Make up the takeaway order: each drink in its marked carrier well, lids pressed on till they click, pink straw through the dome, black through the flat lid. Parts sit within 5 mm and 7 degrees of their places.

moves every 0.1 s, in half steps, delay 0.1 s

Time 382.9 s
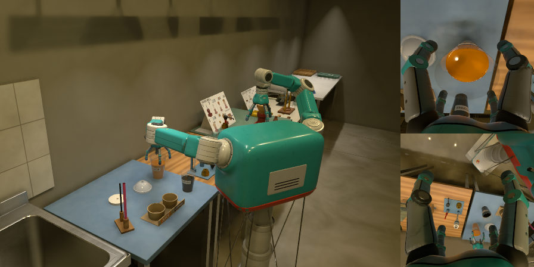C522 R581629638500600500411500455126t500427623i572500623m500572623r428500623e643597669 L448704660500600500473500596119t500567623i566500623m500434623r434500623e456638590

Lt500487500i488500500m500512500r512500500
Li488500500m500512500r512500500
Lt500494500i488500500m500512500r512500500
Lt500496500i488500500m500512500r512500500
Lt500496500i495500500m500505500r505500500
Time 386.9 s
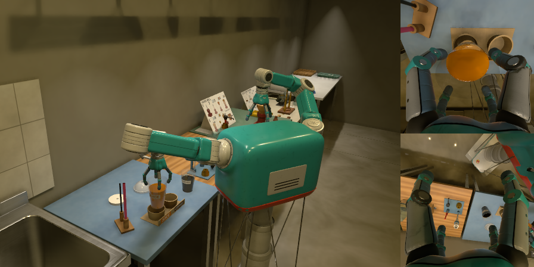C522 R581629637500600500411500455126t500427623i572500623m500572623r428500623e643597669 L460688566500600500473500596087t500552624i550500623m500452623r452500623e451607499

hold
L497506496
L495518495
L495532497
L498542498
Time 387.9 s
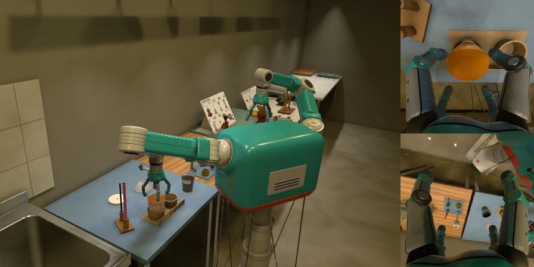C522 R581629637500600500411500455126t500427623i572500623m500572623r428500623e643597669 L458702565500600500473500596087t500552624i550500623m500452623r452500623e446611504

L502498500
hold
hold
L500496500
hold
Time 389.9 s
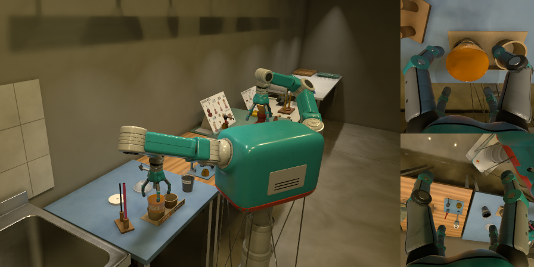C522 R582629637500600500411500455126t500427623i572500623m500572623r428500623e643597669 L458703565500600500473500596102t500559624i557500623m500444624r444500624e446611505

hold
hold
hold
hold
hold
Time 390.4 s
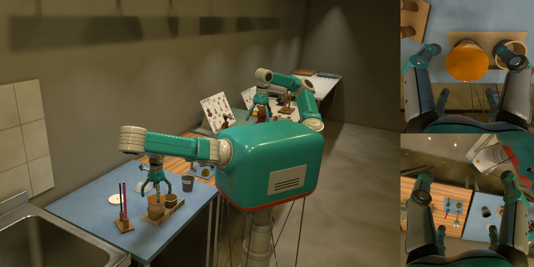C522 R582629637500600500411500455126t500427623i572500623m500572623r428500623e643597669 L458703565500600500473500596106t500560624i560500623m500440624r440500624e446611505

L502486498
L502470500
L505448507
L510434517
L524448541
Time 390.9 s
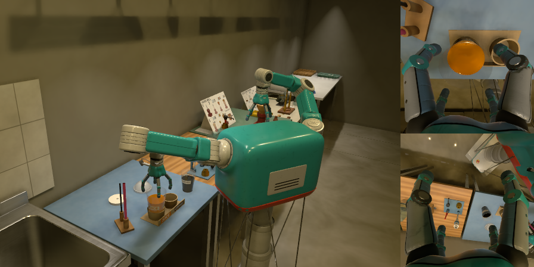C522 R582629637500600500411500455126t500427623i572500623m500572623r428500623e643597669 L459695566500600500473500596107t500560624i560500623m500440624r440500624e448609503

R500498500 L537472563
L546494580
L549508588
L551512590
L553510589e479540620
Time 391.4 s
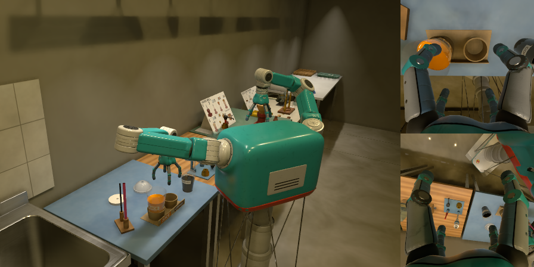C522 R581629638500600500410500455126t500427623i572500623m500572623r428500623e643597669 L470691586500600499473501596107t500560624i560500623m500440624r440500624e439617521

L553510587
L553512589
L553512589
L551512586
L548514580
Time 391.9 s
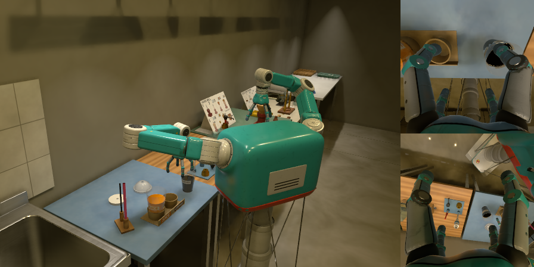C522 R581629638500600500410500455126t500427623i572500623m500572623r428500623e643597669 L484695611500600499473501596107t500560624i560500623m500440624r440500624e438628554

L542516569
L529514548
L516510528
L508504511
L504500501
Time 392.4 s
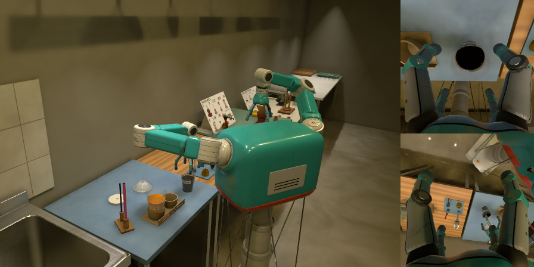C522 R581629638500600500411500455126t500427623i572500623m500572623r428500623e643597669 L492699626500600499473501596107t500560624i560500623m500440624r440500624e444634573

hold
hold
hold
hold
hold
hold
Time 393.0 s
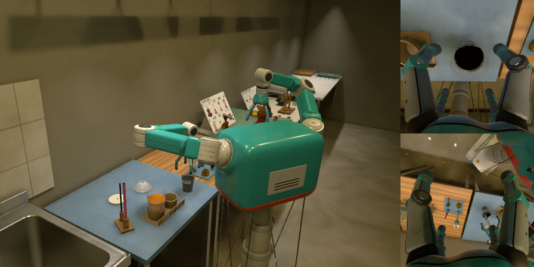C522 R581629638500600500411500455126t500427623i572500623m500572623r428500623e643597669 L492699626500600500473500596107t500560624i560500623m500440624r440500624e444635573

hold
L502506500
L502518502
L504534501
L504544501
L502536500
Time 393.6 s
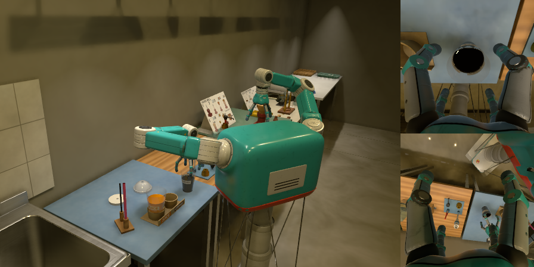C522 R581629638500600500410500455126t500427623i572500623m500572623r428500623e643597669 L493704626500600500473500596107t500560624i560500623m500440624r440500624e445637574

L500522500
L502510500
hold
hold
L500496498
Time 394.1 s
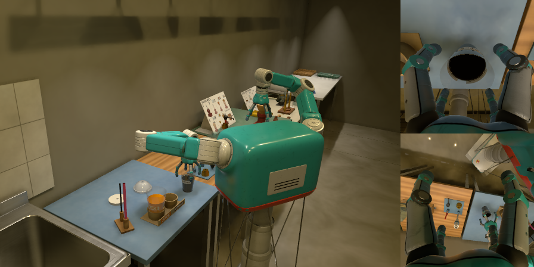C522 R581629638500600500410500455126t500427623i572500623m500572623r428500623e643597669 L493710627500600500473501596107t500560624i560500623m500440624r440500624e446641575

Lt500495500i496500500m500503500r503500500
Lt500488500i488500500m500511500r511500500
hold
Lt500492500i488500500m500511500r511500500
Li488500500m500511500r511500500
Lt500496500i488500500m500511500r511500500
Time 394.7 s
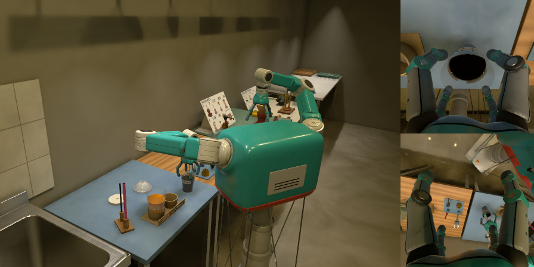C522 R581629638500600500410500455126t500427623i572500623m500572623r428500623e643597669 L493710627500600500473500596082t500548624i547500623m500452624r452500624e446641575

Lt500495500i498500500m500510500r510500500
Lt500493500i501500500m500499500r499500500
Lt500502499i496500499m500503499r503500499
Lt500499499i489500498m500510498r509500498
Lt500495499i484500497m500516497r515500497
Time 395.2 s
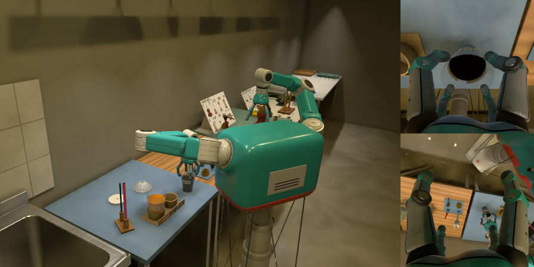C522 R581629638500600500410500455126t500427623i572500623m500572623r428500623e643597669 L493710627500600500473500596076t500546623i544500623m500456623r456500623e446641575

Lt500492499r515500497
L500494498i485500498r515500498
L499486496
L497472494
L494454487e490464487
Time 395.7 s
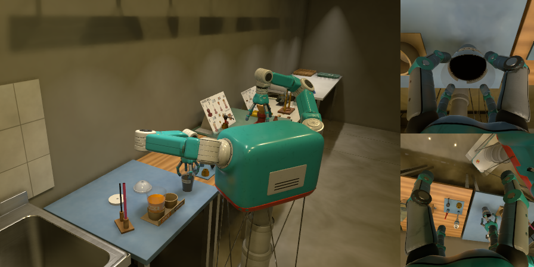C522 R581629638500600500410500455126t500427623i572500623m500572623r428500623e643597669 L493709626500600500473501596073t500545623i543500623m500458623r457500623e445640574

L488438475e484458474
L478432459e477456455
L467438442
L459456427
L454474420
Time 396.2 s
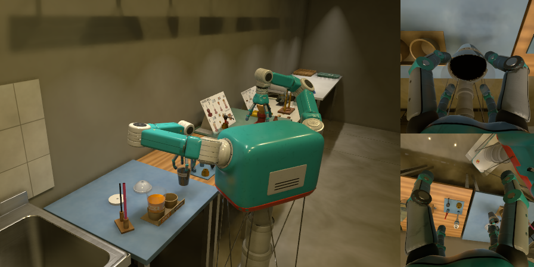C522 R581629638500600500411500455126t500427623i572500623m500572623r428500623e643597669 L487693616500600500473500596073t500545623i543500623m500458623r457500623e440630564

L452488416
L452494418
L459500427
L467502440
L478504459
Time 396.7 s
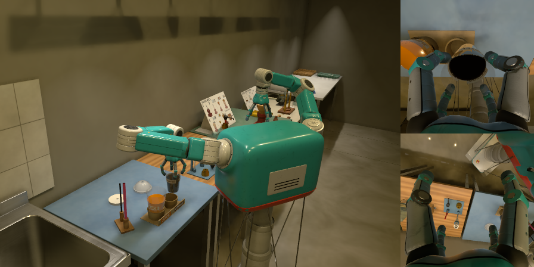C522 R581629637500600500411500455126t500427623i572500623m500572623r428500623e643597669 L474692594500600500473500596073t500545623i543500623m500458623r457500623e436623537

L486504476
L494502489
hold
L500496498
hold
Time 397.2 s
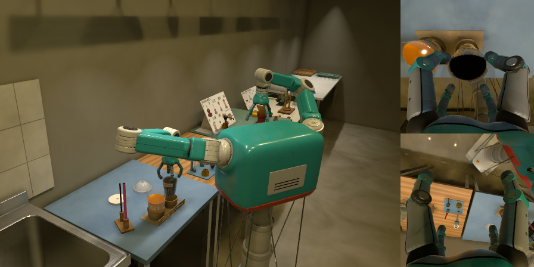C522 R581629638500600500410500455126t500427623i572500623m500572623r428500623e643597669 L472693590500600500473500596073t500545623i543500623m500458623r457500623e437621529

L500498498
L502508498
L503520495
L503534495
L504546497
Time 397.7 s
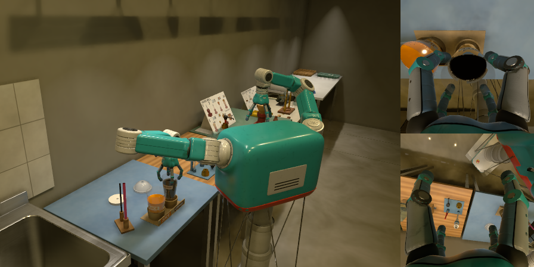C522 R581629638500600500411500455126t500427623i572500623m500572623r428500623e643597669 L472697589500600500473500596073t500545623i543500623m500458623r457500623e437622530

L502548498
L502542498
L502528500
L500516498
L500506498
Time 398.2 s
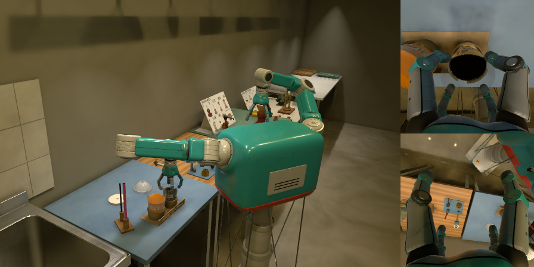C522 R581629638500600500411500455126t500427623i572500623m500572623r428500623e643597669 L472709589500600500473500596073t500545623i543500623m500458623r457500623e436629532

hold
hold
hold
L500496500
hold
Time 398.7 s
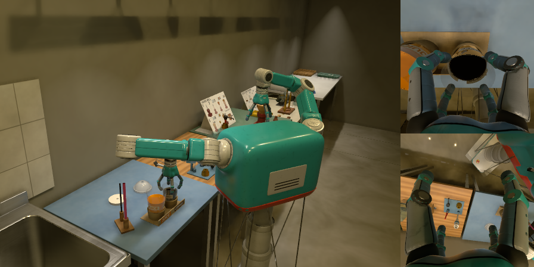C522 R582629638500600500410500455126t500427623i572500623m500572623r428500623e643597669 L472709589500600500473500596073t500545623i543500623m500458623r457500623e436629532

hold
hold
hold
hold
hold
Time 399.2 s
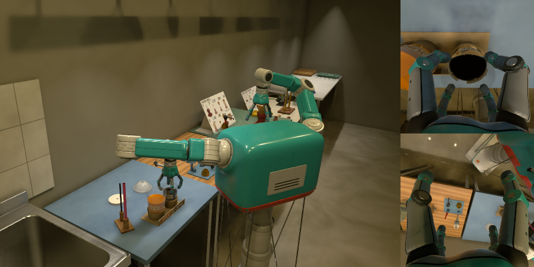C522 R581629638500600500410500455126t500427623i572500623m500572623r428500623e643597669 L472709589500600500473500596073t500545623i543500623m500458623r457500623e436629532

hold
hold
Lt500497500i492500499m500507499r507500499
Lt500499500i499500500m500501500r501500500
Lt500502500i501500500m500499500r499500500
Lt500503500i503500500m500497500r498500500
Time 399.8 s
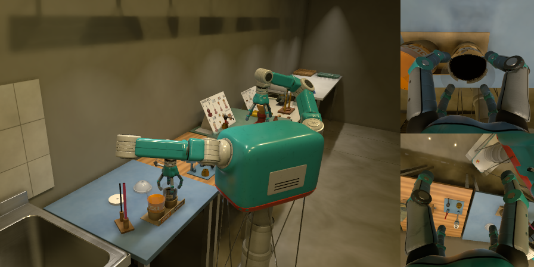C522 R581629638500600500410500455126t500427623i572500623m500572623r428500623e643597669 L472709589500600500473500596075t500546623i544500623m500457623r456500623e436629532

Lt500504500i503500500m500497500r497500500
Lt500507500i509500500m500491500r491500500
Lt500505500i508500500
hold
Li502500500r498500500
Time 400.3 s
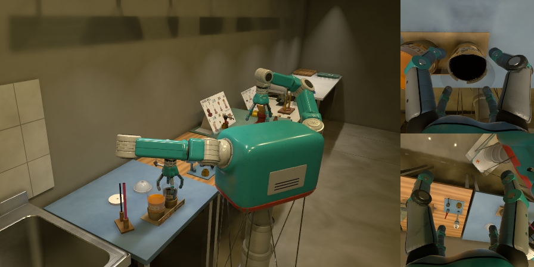C522 R581629638500600500411500455126t500427623i572500623m500572623r428500623e643597669 L472709589500600500473500596091t500553623i553500623m500448623r447500623e436629532

hold
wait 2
L502486498t500504500i503500500m500496500r497500500
L500472498t500507500i507500500m500492500r493500500
L494448499m500493500
L486428500
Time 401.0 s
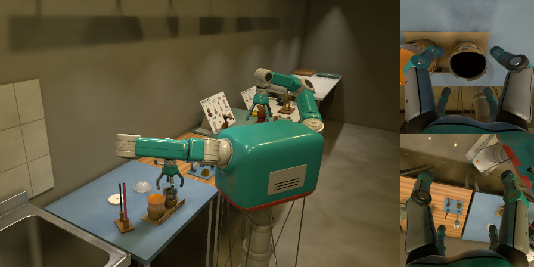C522 R581629638500600500410500455126t500427623i572500623m500572623r428500623e643597669 L472706589500600500473500596099t500557623i556500623m500444623r444500623e436628532

L464430501
L438448505
L417474510
L404496510
L402510510
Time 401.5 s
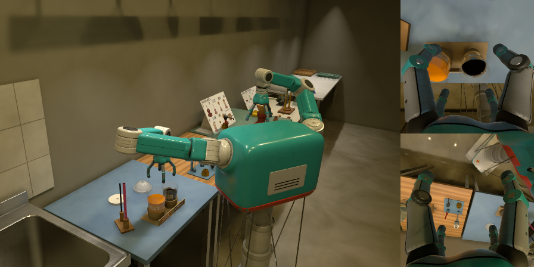C522 R582629637500600500411500455126t500427623i572500623m500572623r428500623e643597669 L459692590500600500473500596106t500560623i560500623m500440623r440500623e438619524

L404520510
L408534509
L412544509
L414550508
L417552510500500500500e494528527
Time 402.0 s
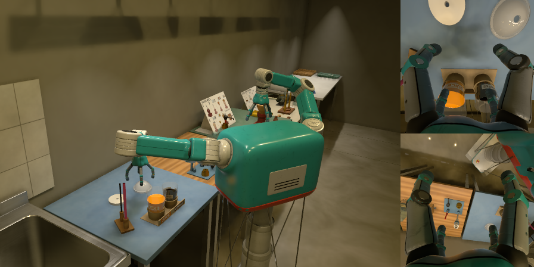C522 R581629638500600500410500455126t500427623i572500623m500572623r428500623e643597669 L432700593500600500473500596106t500560623i560500623m500440623r440500623e437623525

L419552510e493530537
L421552509
L432558506
L450558503
L470544502
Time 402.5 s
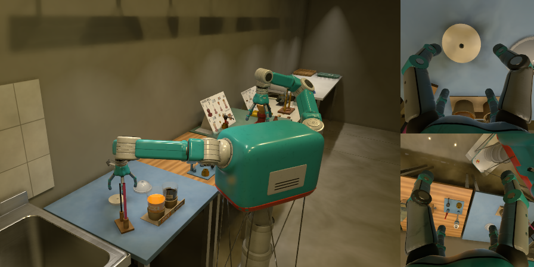C522 R581629638500600500410500455126t500427623i572500623m500572623r428500623e643597669 L410716595501600500473500596106t500560623i560500623m500440623r440500623e436633534

L488528500
L498512498
hold
L500498500
hold
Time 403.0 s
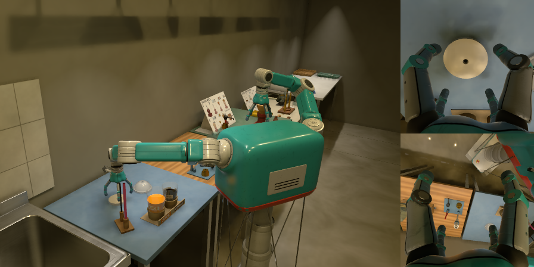C522 R581629638500600500410500455126t500427623i572500623m500572623r428500623e643597669 L406723596500600500473500596106t500560623i560500623m500440623r440500623e436638538

hold
L496504499
L492514499
L492528501
L492536501
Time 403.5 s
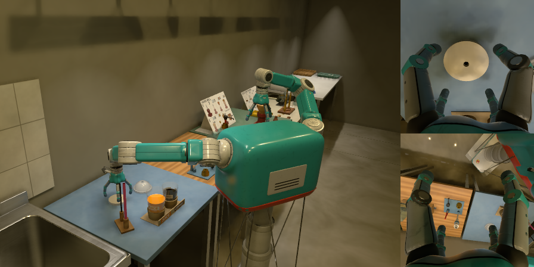C522 R581629638500600500410500455126t500427623i572500623m500572623r428500623e643597669 L405725596500600500473500596106t500560623i560500623m500440623r440500623e436639539

L496530499
L500518498
L500508498
hold
hold
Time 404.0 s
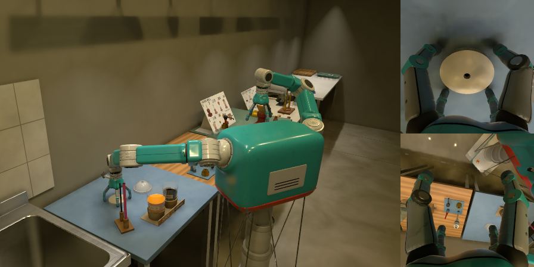C522 R581629638500600500411500455126t500427623i572500623m500572623r428500623e643597669 L404732596500600500473500596106t500560623i560500623m500440623r440500623e436644541

L502496500
Lt500493500i496500500m500504500r504500500
Lt500485500i488500500m500512500r512500500
Lt500487500i488500500m500512500r512500500
Lt500493500i488500500m500512500r512500500
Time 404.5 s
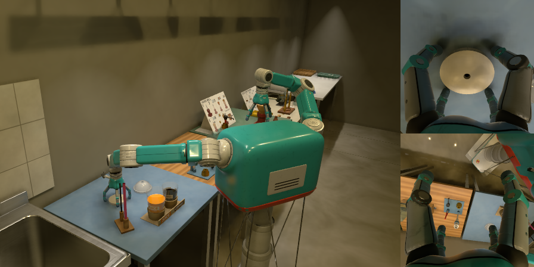C522 R581629638500600500411500455126t500427623i572500623m500572623r428500623e643597669 L404732596500600500473500596095t500553623i556500623m500444623r444500623e436644541

Lt500503500i494500500m500502500r506500500
Lt500501501i489500500m500512500r511500500
Lt500490500i477500497m500524497r523500497
Lt500483498i467500493m500533493r533500493
L502496500
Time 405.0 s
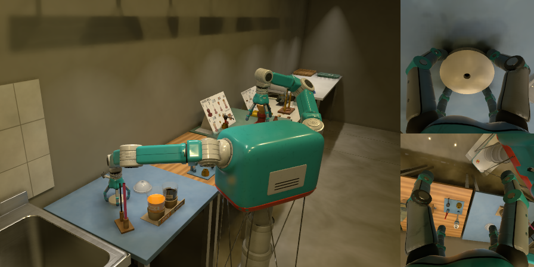C522 R581629638500600500410500455126t500427623i572500623m500572623r428500623e643597669 L404732596500600500473500596083t500548624i548500623m500452623r451500623e436644541

L504484499
L510468503
L529452508
L553442515
L571438516
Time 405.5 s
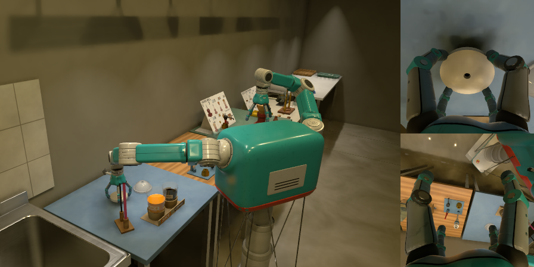C522 R581629638500600500411500455126t500427623i572500623m500572623r428500623e643597669 L407726597500600500473500596082t500548624i548500623m500452623r452500623e436640539

L583442516
L587444512
L588444508
L589444499
L588444493500500500500
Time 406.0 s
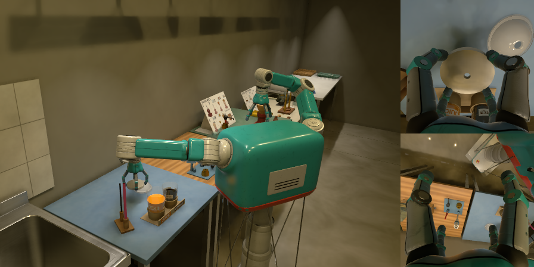C522 R581629638500600500411500455126t500427623i572500623m500572623r428500623e643597669 L429711601500600500473500596082t500548624i548500623m500452623r452500623e436630534

L589446487
L590450481
L593462472
L594478464e503482492
L583496462
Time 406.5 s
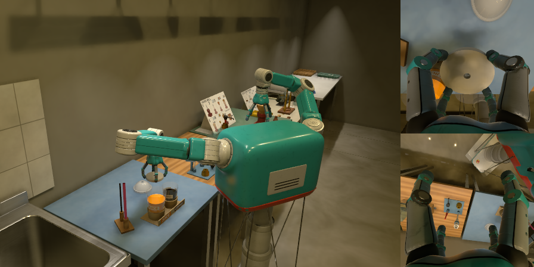C522 R581629638500600500411500455126t500427623i572500623m500572623r428500623e643597669 L455698597500600500473500596082t500548624i548500623m500452623r452500623e436624530

L572512463
L551518472
L530516482
L513508490
hold
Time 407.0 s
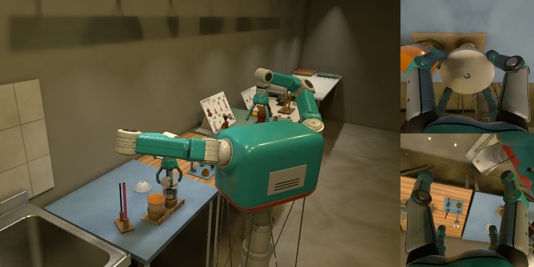C522 R581629638500600500411500455126t500427623i572500623m500572623r428500623e643597669 L471700589500600500473500596082t500548624i548500623m500452623r452500623e436624530

L502498500
hold
L500498500
L500500500
L502504502
L502508502
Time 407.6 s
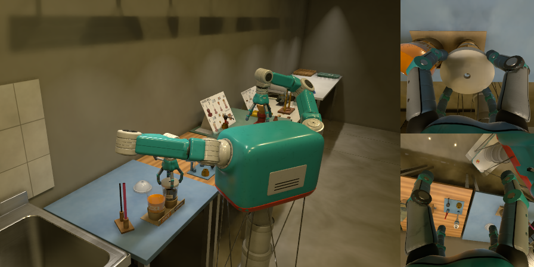C522 R581629638500600500411500455126t500427623i572500623m500572623r428500623e643597669 L472701589500600500473500596082t500548624i548500623m500452623r452500623e436625531

L500508500
L500508498
L500510498
L500510500
L502506500
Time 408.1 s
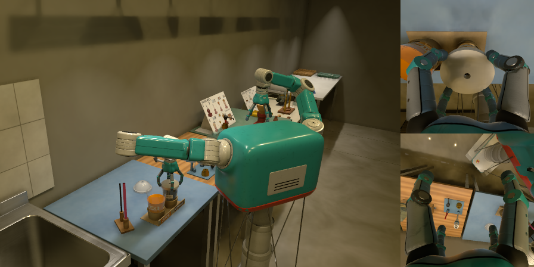C522 R581629638500600500410500455126t500427623i572500623m500572623r428500623e643597669 L472704589500600500473500596082t500548624i548500623m500452623r452500623e436626532

hold
L500498498
L500498498
hold
L500500498
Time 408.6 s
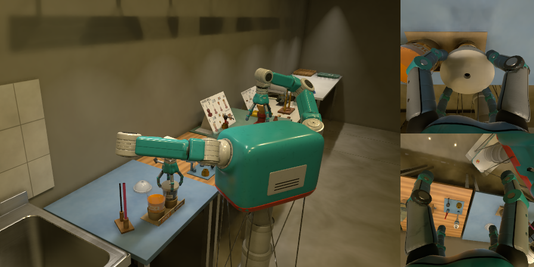C522 R581629638500600500410500455126t500427623i572500623m500572623r428500623e643597669 L472705590500600500473500596082t500548624i548500623m500452623r452500623e436627532

L500504498
L500508500
L502510500
L500512498
L500516498500500500500
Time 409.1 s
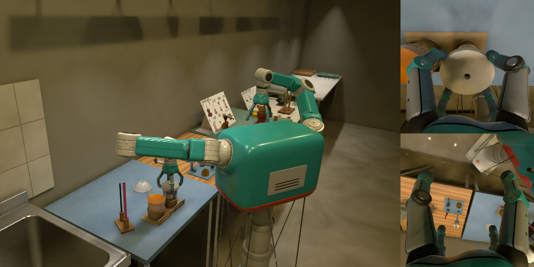C522 R582629637500600500411500455126t500427623i572500623m500572623r428500623e643597669 L472706590500600500473500596082t500547623i548500623m500452623r452500623e436628532

hold
L500514498
L500514498
hold
hold
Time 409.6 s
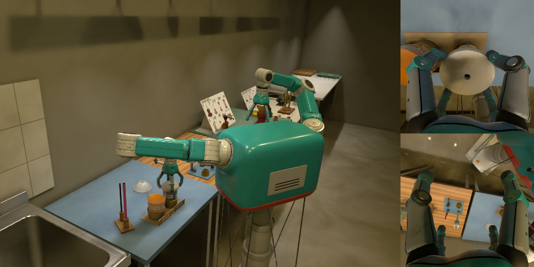C522 R582629637499600500411499455126t500427623i572500623m500572623r428500623e643597669 L472706590500600500473500596082t500547623i548500623m500452623r452500623e436628532

L500510498t500491499i482500498m500518498r518500498
L500508498t500499500i498500500m500502500r502500500
L500504498t500501500i501500500m500499500r499500500
L502502498t500503500i502500500m500498500r498500500
L502500498t500504500i503500500m500497500r497500500
